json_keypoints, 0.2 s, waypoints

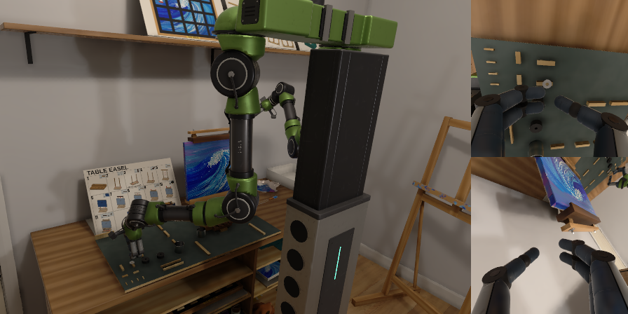R 653 -314 486, 42 69 -58, -68 67 31, 30, tips 0 -25 146, 12 23 146, -12 23 146. L 405 412 61, 14 -2 -99, 99 -1 14, 13, tips 0 15 129, 12 -14 131, -12 -15 130. Base. Camera -619 762 773, 75 -59 -29, -61 -79 6
{"right": {"points": [602.7, -397.4, 556.3, 670.2, -330.7, 478.6, 636.3, -297.3, 494.0], "thumb": [0.0, -24.6, 145.7], "index": [11.5, 22.7, 146.2], "middle": [-11.5, 22.6, 146.1]}, "left": {"points": [388.1, 413.7, 179.7, 420.9, 411.8, 63.2, 388.5, 412.0, 58.6], "thumb": [0.0, 15.4, 129.4], "index": [11.5, -14.3, 130.5], "middle": [-11.5, -14.7, 130.3]}, "base": [0.0, 0.0, 0.000]}

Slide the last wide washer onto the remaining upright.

{"right": {"points": [602.6, -397.4, 556.3, 670.2, -330.8, 478.6, 636.1, -297.2, 494.1], "thumb": [0.0, -24.3, 145.8], "index": [11.5, 22.8, 146.1], "middle": [-11.5, 22.7, 146.1]}, "left": {"points": [388.3, 416.4, 178.2, 420.6, 416.1, 61.5, 387.8, 416.1, 57.1], "thumb": [0.0, 15.7, 129.3], "index": [11.5, -14.4, 130.2], "middle": [-11.5, -15.0, 130.3]}}
